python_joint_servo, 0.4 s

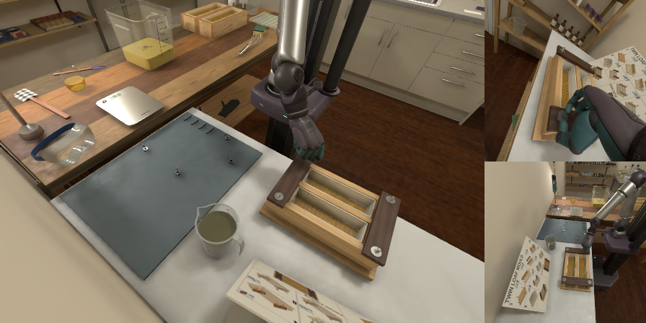R joints 13 8 41 129 52 26 -89, 337 239 109, 0 0 -100, 30 95 0, 8, tips 18 30 107, 18 62 108, 7 45 65, -10 42 58, -22 42 52. Torso joints 662. Base. Camera 848 344 625, -55 -35 -76, -59 81 5
arm.servo_j([0.219, 0.143, 0.710, 2.252, 0.900, 0.461, -1.558])
arm.gripper.move(0.008)
arm.move_thumb(0.018, 0.030, 0.107)
arm.move_index(0.018, 0.062, 0.108)
arm.move_middle(0.007, 0.045, 0.065)
arm.move_ring(-0.010, 0.042, 0.058)
arm.move_little(-0.022, 0.042, 0.052)
torso.move(0.662)
base.move(0.000, 0.000, 0.000)

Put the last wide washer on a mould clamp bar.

arm.servo_j([0.219, 0.156, 0.712, 2.256, 0.908, 0.447, -1.572])
arm.gripper.move(0.000)
arm.move_thumb(0.017, 0.033, 0.105)
arm.move_index(0.019, 0.058, 0.106)
